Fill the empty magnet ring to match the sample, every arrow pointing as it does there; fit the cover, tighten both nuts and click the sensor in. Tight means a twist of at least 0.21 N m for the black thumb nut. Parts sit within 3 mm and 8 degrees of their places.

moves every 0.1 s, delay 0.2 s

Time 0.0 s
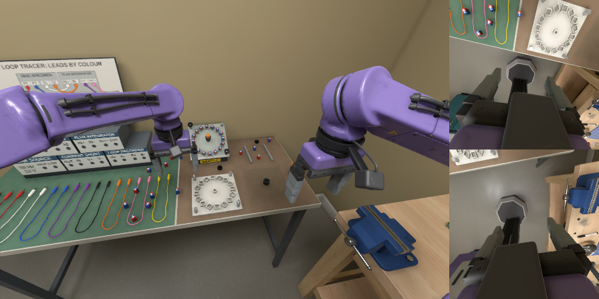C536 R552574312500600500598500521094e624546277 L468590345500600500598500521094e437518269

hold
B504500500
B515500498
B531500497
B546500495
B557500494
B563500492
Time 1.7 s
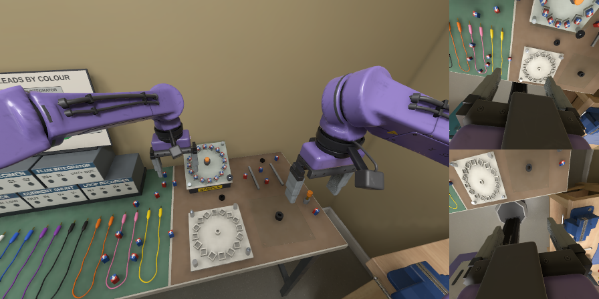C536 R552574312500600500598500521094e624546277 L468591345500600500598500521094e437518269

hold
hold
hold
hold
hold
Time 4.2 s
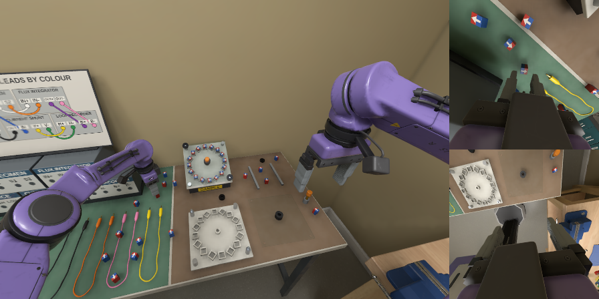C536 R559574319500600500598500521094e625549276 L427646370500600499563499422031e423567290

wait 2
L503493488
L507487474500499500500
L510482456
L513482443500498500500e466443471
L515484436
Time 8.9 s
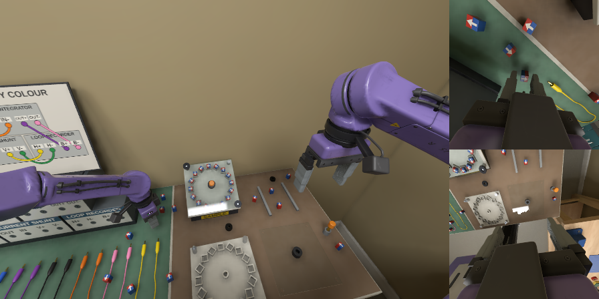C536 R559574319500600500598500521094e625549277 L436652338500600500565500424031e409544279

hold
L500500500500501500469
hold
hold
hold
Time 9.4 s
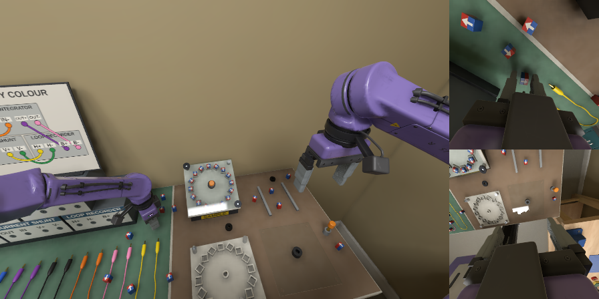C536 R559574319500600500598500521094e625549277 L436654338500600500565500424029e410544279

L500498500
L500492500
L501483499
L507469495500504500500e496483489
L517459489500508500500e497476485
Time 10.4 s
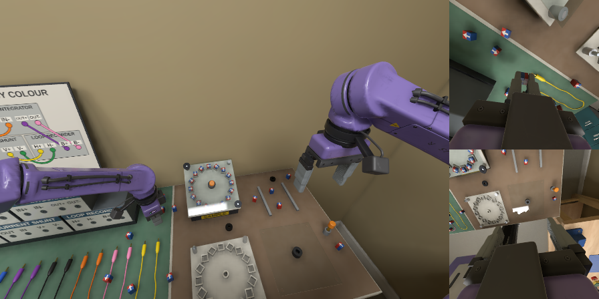C536 R559574319500600500598500521094e625549277 L447638332500600501554500416015e410535274

L564500462500516500500e531489506
L564502461500516499500
L563506462500516499500
L555515467500515499500
L544524474500513500500
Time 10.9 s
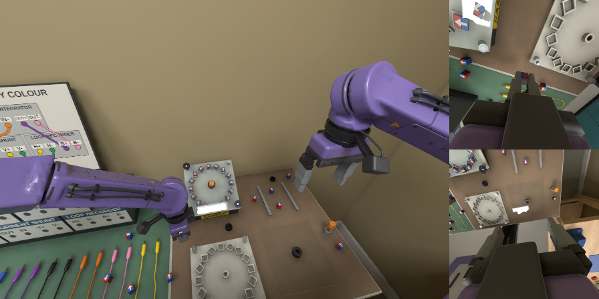C536 R559574319500600500598500521094e625549277 L473638316500600500534500406015e422529275

L527526484
L513523492
L504514498500501499500
hold
hold
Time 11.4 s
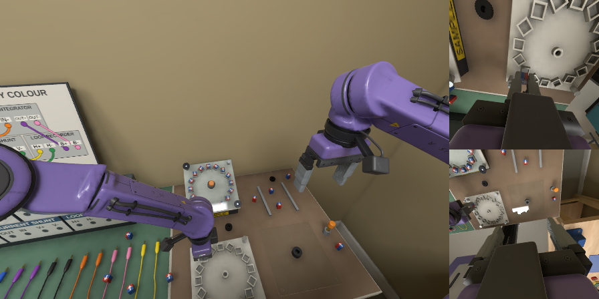C536 R559574319500600500598500521094e625549277 L487646308500600500521500402015e435531280

hold
hold
L500502499
L500503499
L500505499
L501506500
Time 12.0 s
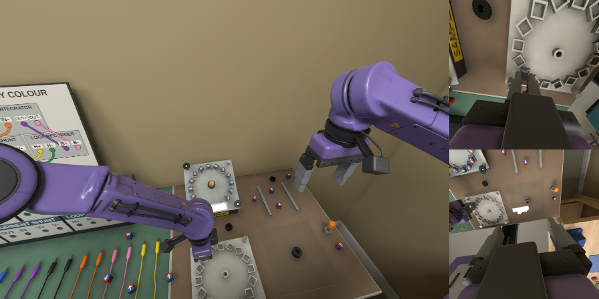C536 R559574319500600500598500521094e625549277 L487647308500600500520500402015e435532281

L501507500
L501508500
L500507500
L499507500
hold
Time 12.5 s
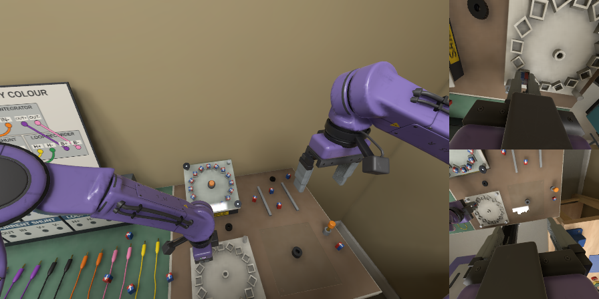C536 R559574319500600500598500521094e625549277 L488650308500600500520500402015e437533282

hold
hold
hold
L500500500500501500510
L500500500500501500506
hold
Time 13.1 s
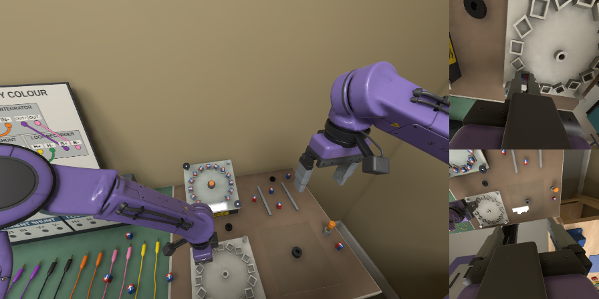C536 R559574319500600500598500521094e625549277 L487651308500600500520500402015e437534282

hold
L500494500e495499499
L500484500
L491476502500495500500
L477475506500486498500
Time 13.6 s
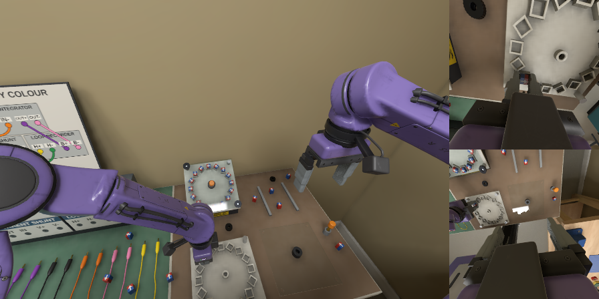C536 R559574319500600500598500521094e625549277 L488651308500600500520500402021e437534282

L459480510501477497510
L445488515502471495500
L436494517502468495500e457490478
L432498518503466495500e457494478
L431499519503464495500
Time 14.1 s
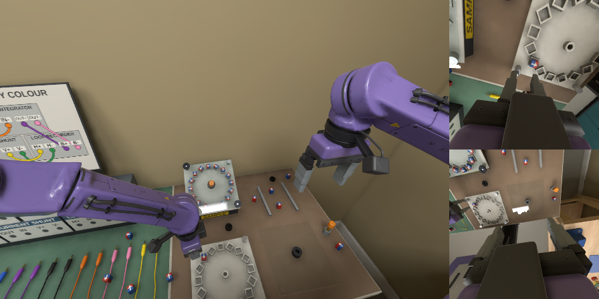C536 R559574319500600500598500521094e625549277 L477643310503600502539500408031e427528276

L431500519504463496500
L430499519505463496500
L430499519505463497500
L430500519505464498500
L430502519505465498500e483501487
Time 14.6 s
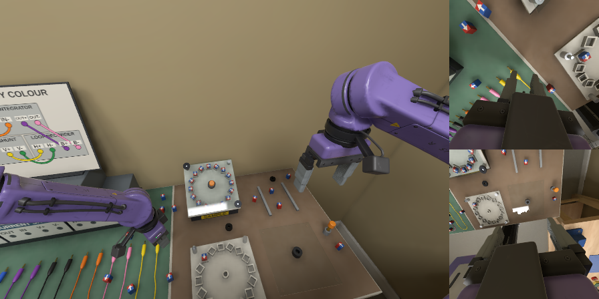C536 R559574319500600500598500521094e625549277 L449642318508599509579500438031e412526267

L436507518506467499500e489502493
L447511515506469499500
L464512510505475500500
L481508505
L493503502501493501500
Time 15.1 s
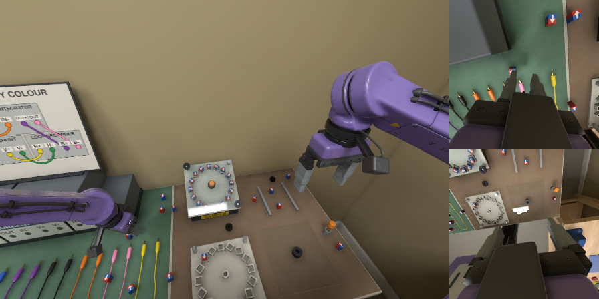C536 R559574319500600500598500521094e625549277 L422644325504598520598499483031e405526262

hold
L500500500
hold
L500501500
L500507500
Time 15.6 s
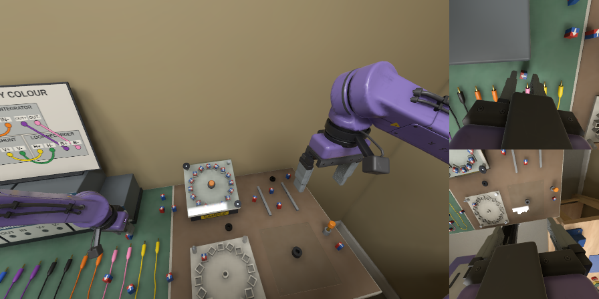C536 R559574319500600500598500521094e625549277 L417646327501597522600500497031e407526264

L501514499
L500519499
L500518499
L500513500
L500507500
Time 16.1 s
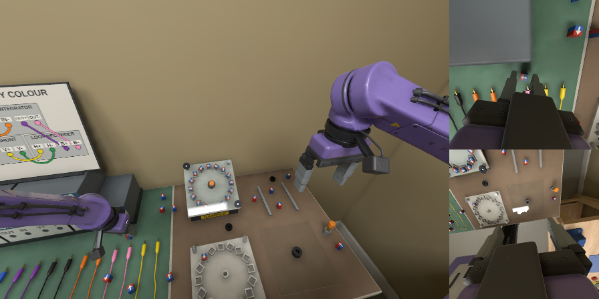C536 R559574319500600500598500521094e625549277 L417649327501597522600500496031e408527266

hold
hold
hold
L500500500500500500469
hold
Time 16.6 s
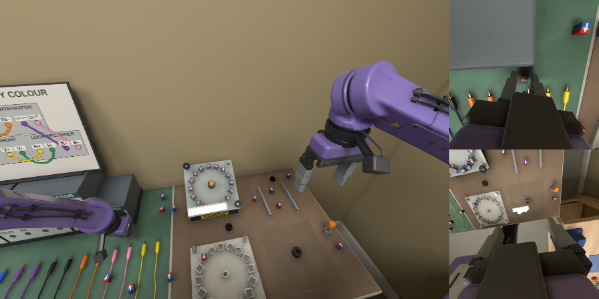C536 R559574319500600500598500521094e625549277 L417653326501597522600500496031e409529269

hold
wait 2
Le490504496
Le480508492
Le472512489
Le469516487
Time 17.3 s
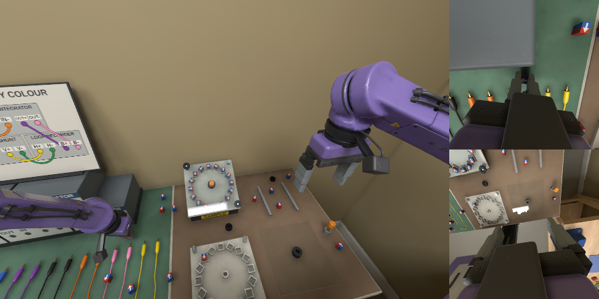C536 R559574319500600500598500521094e625549277 L417653326501597522600500496015e408529268

L500497500e470516485
L500491500e477509485
L504485501500501500500e488501488
L518483505500503500500e501494497
L534485508500506500500
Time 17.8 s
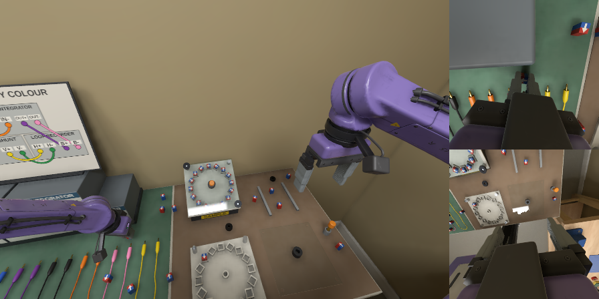C536 R559574319500600500598500521094e625549277 L418651326501597522600500496015e397535263

L551490512500509500500
L561494512500510500500
L566496510500511500500e533497525
L568496505500511499500e533498522
L568496499500511499500e533498519
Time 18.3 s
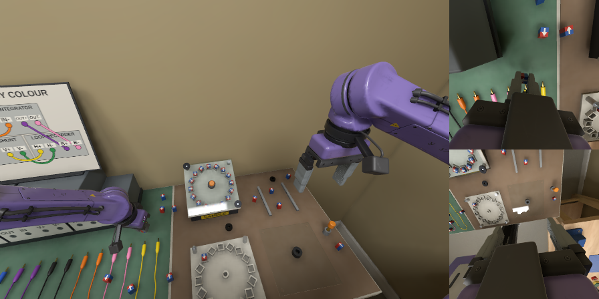C536 R559574319500600500598500521094e625549277 L434647330502597522599501487015e403532266

L567496493500512499500e535496516
L567495489500512500500e536494514
L567495485500512500500e536494512
L567495483500512500500e536495511
L566495482500512499500
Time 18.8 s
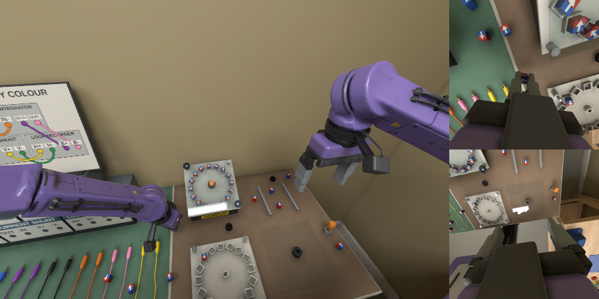C536 R559574319500600500598500521094e625549277 L459645330506597521596500472015e417531275

L566495482500512499500
L565495482500511499500
L566496481500511500500e539502507
L564497482500511500500
L557500484500510499500
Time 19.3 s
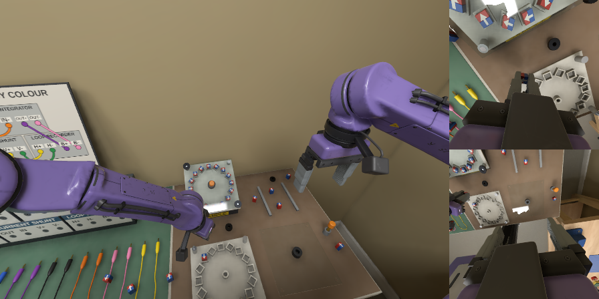C536 R559574319500600500598500521094e625549277 L488643322510598520590500456015e433529279

L546505487500509499500
L528510492
L513512496
L503510499
hold
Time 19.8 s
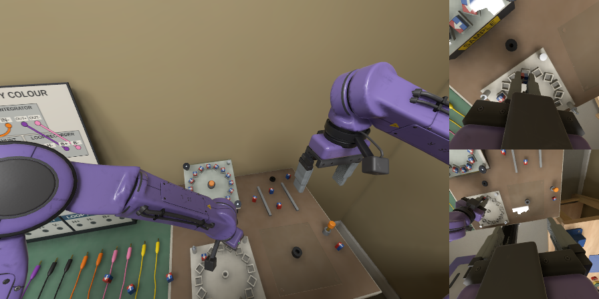C536 R559574319500600500598500521094e625549277 L508645317512597519584500445015e446532281

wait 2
L500501500
L500503500
L500505500
L500507500
L500507500
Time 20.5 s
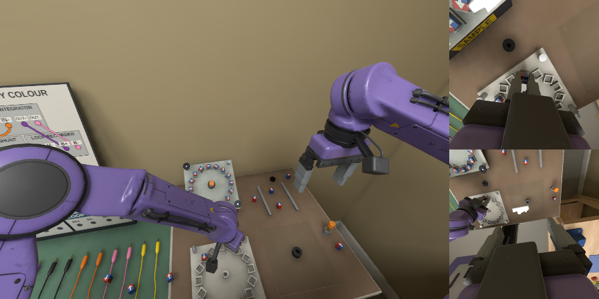C536 R559574319500600500598500521094e625549277 L508647317512597519583500445015e449533282

L499508500
L499507500
L499506499e500505502
hold
L500502500
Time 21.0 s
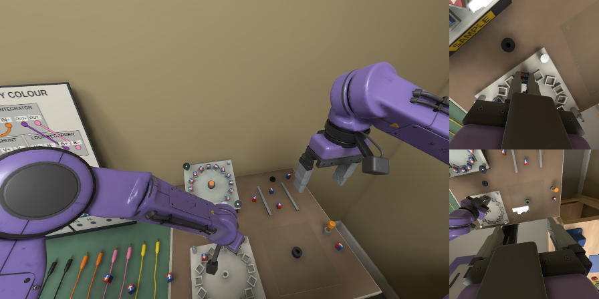C536 R559574319500600500598500521094e625549277 L508650317512597519583500445015e450534283

hold
hold
hold
L500500500500500500510
L500500500500500500506
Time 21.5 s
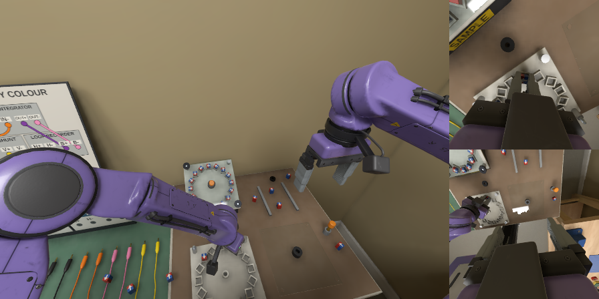C536 R559574319500600500598500521094e625549277 L509651317512597519583500445015e450535283

hold
hold
L499498499
L499489499
L497480500
L485478504499496501500
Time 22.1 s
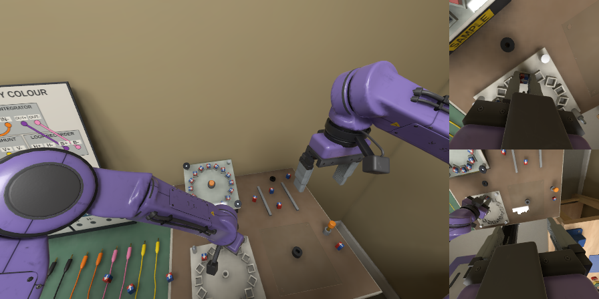C536 R559574319500600500598500521094e625549277 L509651317512597519583500445021e450535283

L469483508498493502510
L452491512496489502500e465494497
L441497515496488502500e459498498
L435500517495487502500
L434502518495486502500
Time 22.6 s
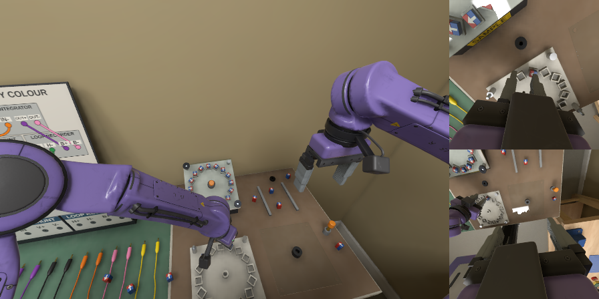C536 R559574319500600500598500521094e625549277 L501644319510598518587500450031e442531281

L436502521495486502500
L438502525495485502500e464510497
L440501530495485502500e467514499
L442501534494485502500e471518501
L445501538494485502500e477520503
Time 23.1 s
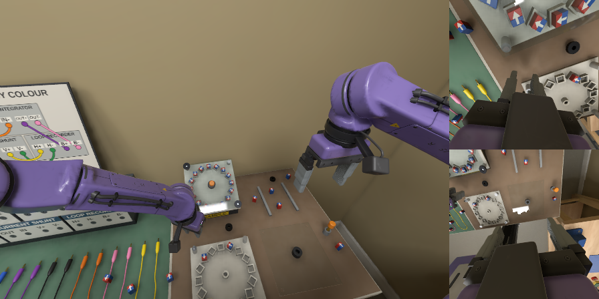C536 R559574319500600500598500521094e625549277 L475644326505599513595499468031e426533279

L447501541495485502500e483523506
L450501543495486501500
L452502543496487501500
L459504537496488501500
L468506529496489501500
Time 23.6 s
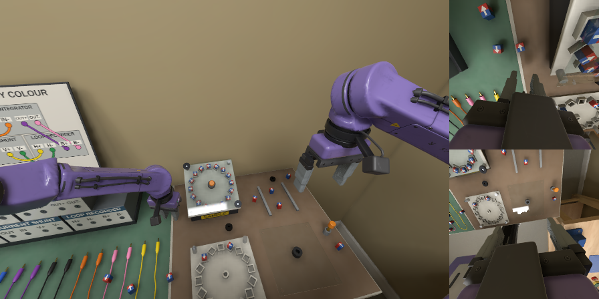C536 R559574319500600500598500521094e625549277 L452645342501600505599500488031e416541281

L481505517497492500500
L491503508
hold
hold
L500500500501500501500
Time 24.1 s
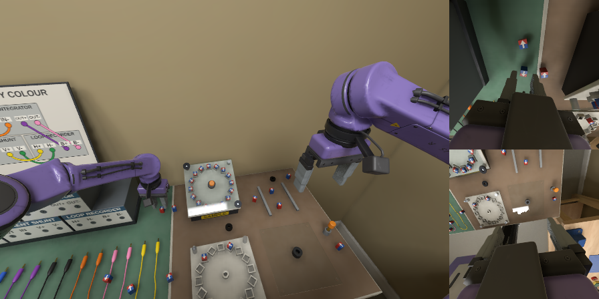C536 R559574319500600500598500521094e625549276 L440647352501600499600499502031e416550284

hold
hold
hold
L500507500500501500500
L500513500
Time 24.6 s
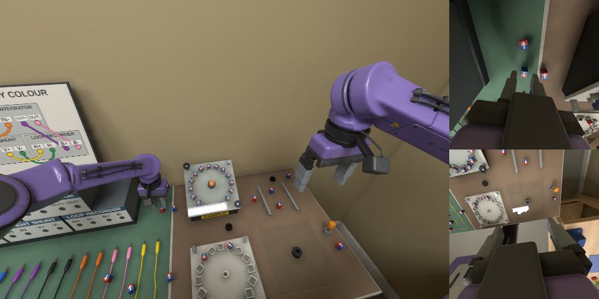C536 R559574319500600500598500521094e625549277 L440647353500600500600500502031e416549284

L500519500
L499518500500501500500
L499513500
L500507500
hold
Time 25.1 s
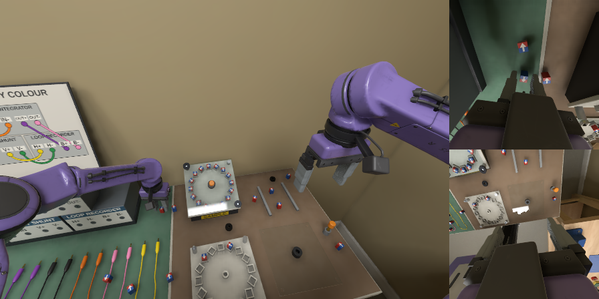C536 R559574319500600500598500521094e625549277 L439652353500600500600500501031e417552285

hold
hold
L500500500500500500469
hold
hold
hold
